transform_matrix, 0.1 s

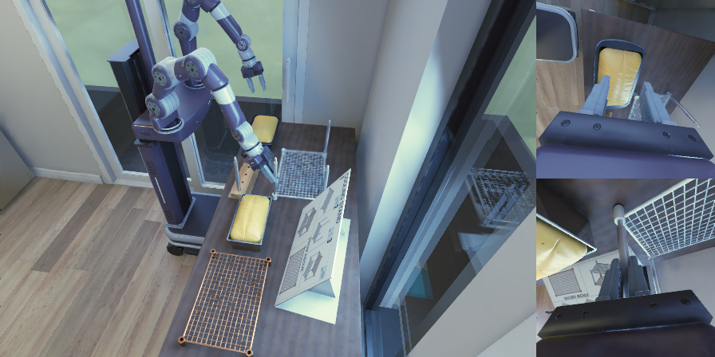R 541 -342 985, 57 -22 -79, 35 94 -1, 14. L 385 159 1094, 29 -7 -96, 96 2 28, 49. Base. Camera 691 -1231 1851, -14 71 -69, 98 17 -2
right matrix: -0.740 0.354 0.572 0.541 0.277 0.935 -0.221 -0.342 -0.613 -0.005 -0.790 0.985; gripper: 0.014
left matrix: 0.004 0.958 0.285 0.385 0.997 0.016 -0.069 0.159 -0.071 0.285 -0.956 1.094; gripper: 0.049
base: 0.000 0.000 0.000

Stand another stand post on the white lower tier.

right matrix: -0.742 0.352 0.571 0.540 0.276 0.936 -0.218 -0.342 -0.611 -0.004 -0.791 0.979; gripper: 0.000
left matrix: 0.004 0.958 0.285 0.385 0.997 0.016 -0.070 0.159 -0.072 0.285 -0.956 1.094
